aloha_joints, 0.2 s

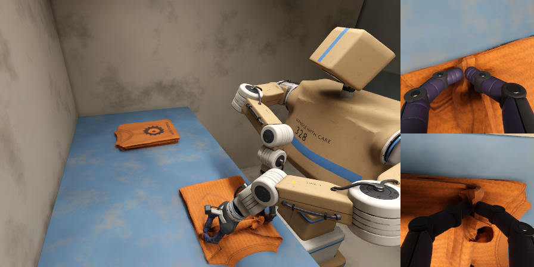R joints 100 -17 -105 83 -68 9 101, 312 61 43, 0 11 -99, 0 99 11, 1, tips 0 -2 144, 0 15 145. L joints 92 17 -105 83 -45 -11 -128, 529 61 42, 39 -36 -85, -26 -93 27, 0, tips 0 5 146, 0 -12 146. Torso joints 449. Base. Camera 735 497 662, -32 -82 -47, -94 34 4
[1.605, 0.293, -1.840, 1.442, -0.786, -0.188, -2.231, 0.00, 0.000, 0.005, 0.146, 0.000, -0.012, 0.146, 1.752, -0.299, -1.824, 1.445, -1.185, 0.151, 1.764, 0.00, 0.000, -0.002, 0.144, 0.000, 0.015, 0.145, 0.449, 0.000, 0.000, 0.000]

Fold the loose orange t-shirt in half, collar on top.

[1.582, 0.347, -1.836, 1.464, -0.732, -0.178, -2.263, 0.00, 0.000, -0.021, 0.128, 0.000, 0.027, 0.120, 1.733, -0.298, -1.821, 1.430, -1.173, 0.139, 1.753, 0.00, 0.000, 0.020, 0.129, 0.000, -0.021, 0.124, 0.450, 0.000, 0.000, 0.000]
